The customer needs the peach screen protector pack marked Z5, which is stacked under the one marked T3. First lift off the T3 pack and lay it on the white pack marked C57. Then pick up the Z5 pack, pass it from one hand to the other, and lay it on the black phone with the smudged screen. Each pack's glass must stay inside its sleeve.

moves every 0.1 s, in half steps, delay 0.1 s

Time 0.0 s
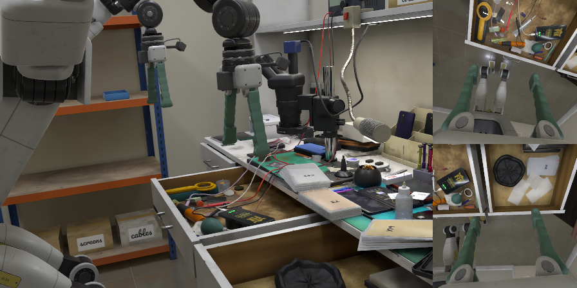C512 R511554476500600500542500409124e453454436 L454541584500600500543500410124e418452647

hold
R500506500 L500506500
R500518500e504524496 L500518500e510524503
R500534500e507544495 L502534500e515546506
R502548500e509556493 L502548500500500502500e517556508
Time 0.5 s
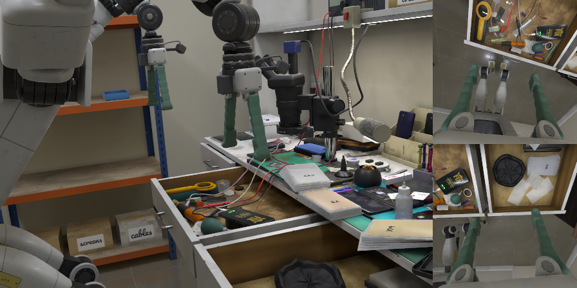C512 R511557476500600500542500409124e454456435 L454544584500600500543500410124e419454647

R502554500e511558493 L502554500e519560508
R500550500e511556493 L500550500e519558508
R500538500500500502500e506548497 L500538500e513548506
R500538500e504548496 L500538500e511546505
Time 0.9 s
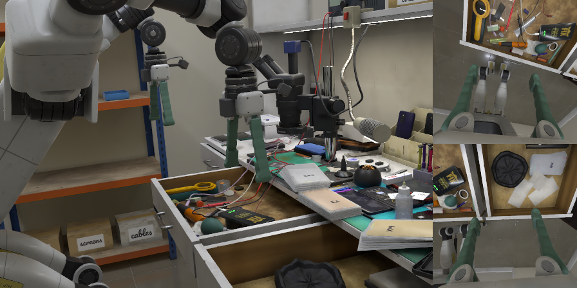C512 R511567476500600500542500409124e456469433 L455554584499600500543500410124e423467649

R500540500500500500500e503550494 L500540500e513550506
R500540500e501550494 L500540500e513548506
R500536500e501548494 L500536500e510542503
R498524500e496544496 L498524500e504532502
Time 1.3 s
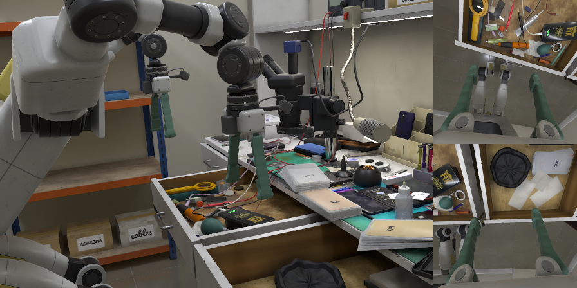C512 R511577476499600500542500409124e456480432 L455564584499600500543500409124e426478650

R498508500500500498500e496524498 L498508500500500498500
Re498506498 L498500500
hold
hold
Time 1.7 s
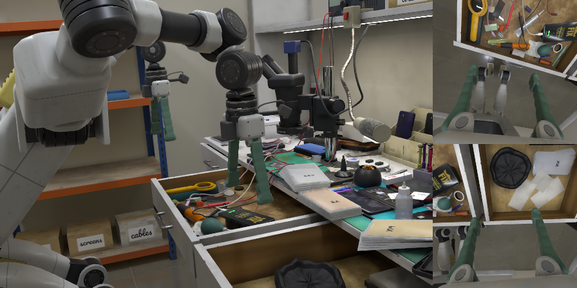C512 R511579476500600500542500409124e456486431 L454565584501600500543500410124e426482650

hold
R505492509513496495460e480510482 L515506494491490505460e501504510
R510484519525488489460e458524459 L530508485481480510460e502510520
R512486521530476483460e449534450 L538508480474472515460e503516528
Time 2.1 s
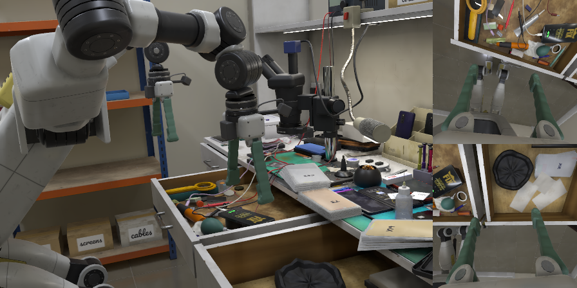C512 R512578477501600504543503410124e454487429 L456566584499600497545498411124e426482651

R512492519528464481500e445528456 L545510479472468517460e510530533
R510496519528462479460e448534458 L547512479470468519460e518548534
R510500521528466479464e456552457 L544512481472468521460e525556533
R509502525530468479500 L540510480474468521470e523560529
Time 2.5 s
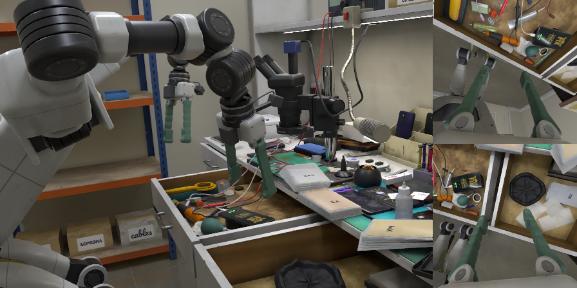C512 R514576482513594531567515428081e443493420 L466568579488595473568488428071e429489657

R509504525530468481500 L539510478475468521500e523564529
R520506540533468477500 L545512475471462525500
R537510568543468473500 L556516470464452536500
R551512586541470472500 L560520468461444546500
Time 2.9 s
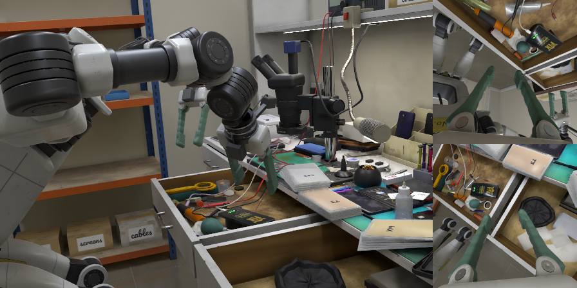C512 R517577488516583553584517448066e437506412 L474570574482586453585489448048e434503663

R561518587528474479500 L558520466461442546500
R562520579514478483500 L549516471465446542500
R552518560503482490500 L534512482474458535500
R540514541494486495500 L520508486481468526500
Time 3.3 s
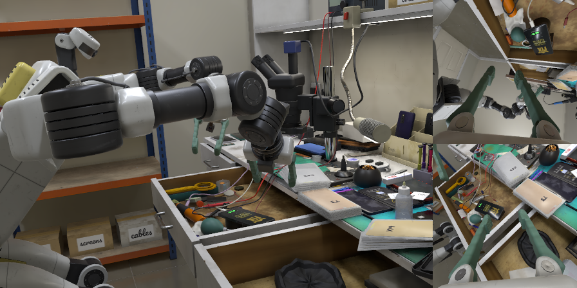C512 R530581509514566574595511472066e450524413 L488575567483559421598516491048e437529669

R535514532492486497500e583596551 L515506488483470522500
R532514534492486497500e576568557 L515508488485470523500
R532514536490486497500e579554565 L515506490488472519500
R527516529488486499500e568534562 L513506493490476515500
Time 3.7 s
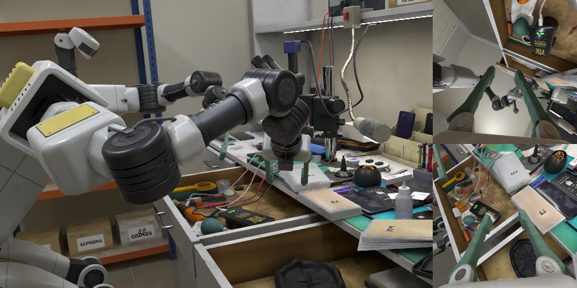C512 R538584516507569572598508483066e468544423 L491576564493547412594533510048e435545674

R522512521488488497500e555508550 L509504495491480513500
R520510518488488497500e544486541 L505504494491480513500
R522512519488488499500e538466536 L505502494493480513500
R524512519488490499500e538462536 L507504495492480513500
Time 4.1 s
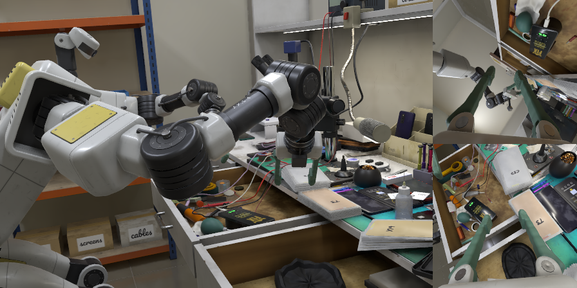C512 R543586521502574567599505491066e481547435 L493577563502542409588543521048e431556677

R524512519488490497500e534464536 L509504495492478513500
R524512519486488496500e534462542 L507506495492476513500
R526514521484486496500e539452551 L507504495492470515500
R528516521482484496500e544448561 L507506495492464519500
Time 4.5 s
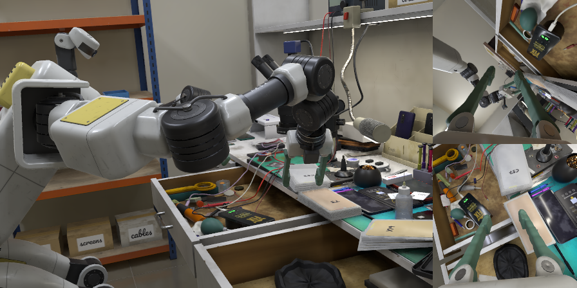C512 R549589526497581559600503501066e489538443 L495578561515537408576555535048e428565679

R530516519480482496500e540448571 L506504497490460521500
R530518519480482496500e538450579 L506504497490456521500e472562495
R532518520478482496500e535450586 L510506497491448523500
R532518520479480494500e530454592 L513506495491438527500
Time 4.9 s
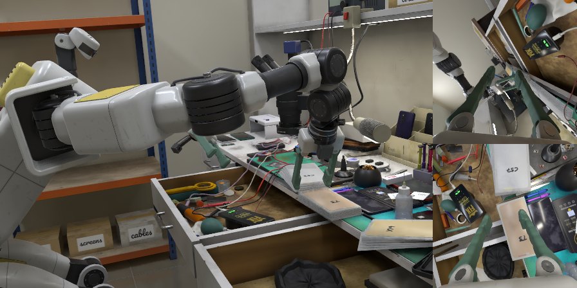C512 R555592529492587548599502514066e497527459 L496579561535535413556567549048e422577680

R527514515481484494500e521470581 L515508496487434529500
R517510510487490494500e516478554 L519506494485432529500
R512512503490492497500e508488537 L525514493483430530500
Re504494519 L542516484475428527500e526530406
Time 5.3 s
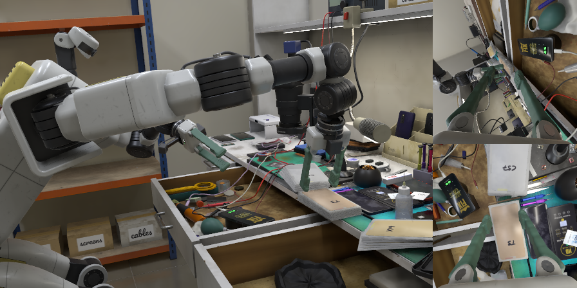C512 R560595533490593535597501525066e503519476 L499581560564539434512580559048e421585672

L555524478469430525500e515530401
L549520475472450515500e508506443
R498502500 L539526476477472506500
R502500504 L540524480478482500500
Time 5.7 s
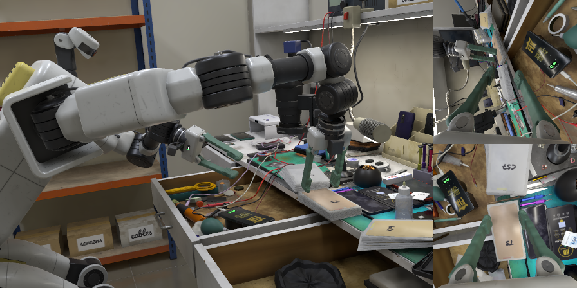C512 R561596533490594533596501527066e503519479 L510585555583541462472590534048e425590655

L542522481478484498500
R500500498 L545524473476488495500
L554532464471494491500
L560536462469500487500
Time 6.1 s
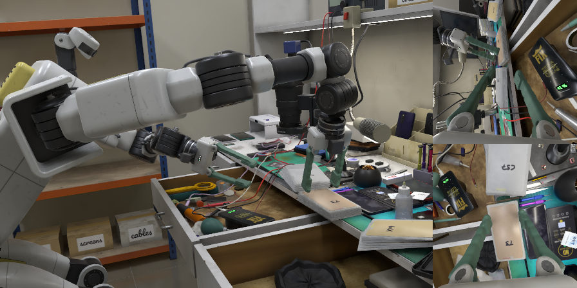C512 R561596533490594533596501527066e503519479 L518590550587534464470594517048e428586654

L556532468471506485500
L543526471475508487500
L528518479483508490500
L517510488491506493500
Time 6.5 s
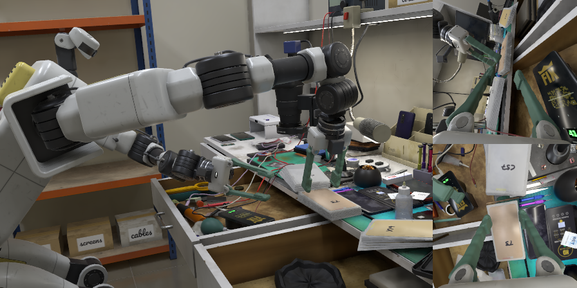C512 R561596533490594533596501527066e503519479 L530597542588517456478597494048e428588648

L509504495
hold
hold
hold
R498502502
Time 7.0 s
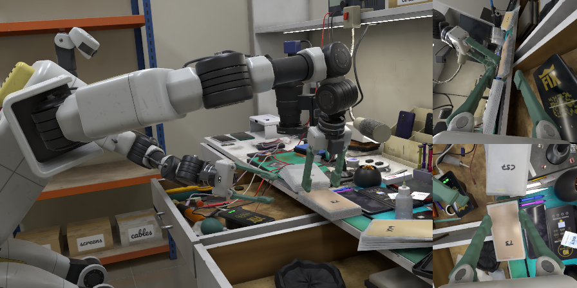C512 R561596533490594533596501527066e503518479 L531598541588514454480598492048e428589646

R498506502
R498508502e497494494
R498510502 Le504496502
R496508502
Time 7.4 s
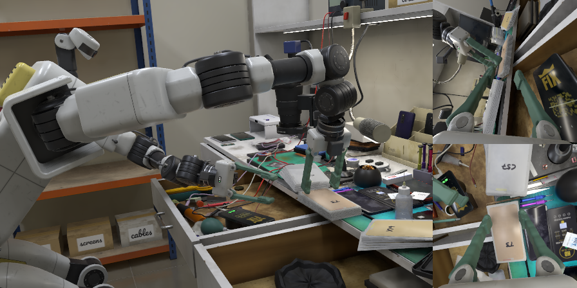C512 R561597534490594533596501527066e503518478 L531598541588514454480598492048e428590646

R498508502
R498510500e498496496
R500508500e494492497
R500500500e502506502
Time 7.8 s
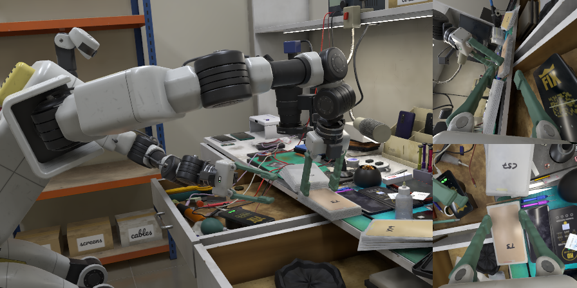C512 R560598534490594533596500527066e503518477 L531598541588514454480598492048e428589647

hold
hold
hold
hold
hold
